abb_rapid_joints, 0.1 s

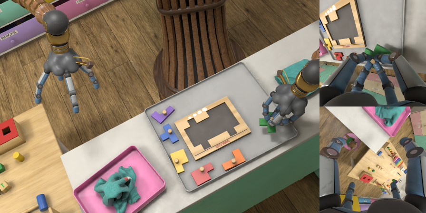R joints 86 99 -75 120 84 -87 103, 610 -515 1098, 36 -19 -91, 33 -89 32, 195, tips 0 -110 179, 109 0 179, 0 109 179, -109 0 179. L joints 54 73 -79 95 90 -84 4, 739 230 901, 8 -40 -91, -81 50 -29, 12, tips 0 19 177, 16 0 179, 0 -13 178, -15 0 178. Torso joints 228. Camera 1368 -42 2202, -50 -10 -86, 7 98 -16
T_ROB_R: MoveAbsJ [85.5,99.4,-74.9,120.4,84.0,-87.3,103.1], vmax, fine, tool0;
T_ROB_R: g_MoveTo 195.4;
T_ROB_R: Set_thumb [0.0,-109.6,178.9];
T_ROB_R: Set_index [109.4,0.0,179.0];
T_ROB_R: Set_middle [0.0,109.5,179.0];
T_ROB_R: Set_ring [-109.4,0.0,179.0];
T_ROB_L: MoveAbsJ [53.6,73.2,-78.7,94.9,89.7,-83.6,4.3], vmax, fine, tool0;
T_ROB_L: g_MoveTo 12.3;
T_ROB_L: Set_thumb [0.0,19.2,177.5];
T_ROB_L: Set_index [16.3,-0.2,178.8];
T_ROB_L: Set_middle [-0.3,-12.6,177.9];
T_ROB_L: Set_ring [-14.8,0.3,178.4];
Set_torso [228.5];

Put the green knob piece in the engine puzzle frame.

T_ROB_R: MoveAbsJ [85.5,99.3,-75.0,120.5,83.9,-87.3,103.1], vmax, fine, tool0;
T_ROB_R: Set_middle [0.0,109.4,179.0];
T_ROB_L: MoveAbsJ [53.1,72.9,-78.8,100.5,84.0,-81.0,22.3], vmax, fine, tool0;
T_ROB_L: g_MoveTo 0.0;
T_ROB_L: Set_thumb [0.0,10.2,172.5];
T_ROB_L: Set_index [-3.7,0.8,167.8];
T_ROB_L: Set_middle [0.7,1.4,169.9];
T_ROB_L: Set_ring [3.2,-0.7,168.4];
Set_torso [229.8];
